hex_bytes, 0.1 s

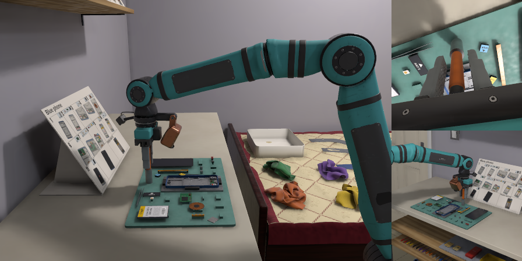R -154 397 988, 0 100 0, 9 0 100, 32. Base. Camera 1274, 0 29 96, 100 1 0

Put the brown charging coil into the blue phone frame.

7CE8077FD800800800B5A800800800
